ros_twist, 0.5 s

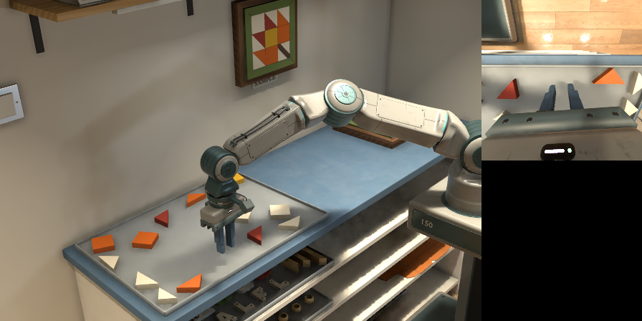R 641 -342 67, 0 0 -100, 100 9 0, 24. Base. Camera 1447 624 918, -60 -67 -44, -73 69 -5

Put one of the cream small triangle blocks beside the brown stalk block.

twist: {linear: {x: 0.000, y: 0.000, z: -0.001}, angular: {x: 0.00, y: 0.00, z: 0.00}}
gripper: {position: 0.024}
cmd_vel: {linear: {x: 0.270, y: 0.000}, angular: {z: -0.006}}
